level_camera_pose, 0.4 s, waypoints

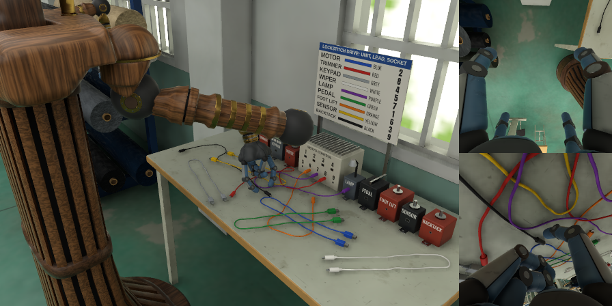R 117 809 1308, 24 91 -34, 52 -42 -74, 0, tips 0 32 126, 35 0 179, 0 -29 68, -35 0 179. L -582 478 1860, 0 100 0, 99 0 -14, 195, tips 0 110 179, 110 0 179, 0 -110 179, -110 0 179. Base. Camera 1640, -1 45 89, 100 2 0
R529702577524591466552458426000t500500500i500500500m500500500r500500500 L355619715500600500599500486195t500500500i500500500m500500500r500500500 B500500500

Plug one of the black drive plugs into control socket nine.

R529704577524591466552459425000t500501498m501510479r500500499 L355620715
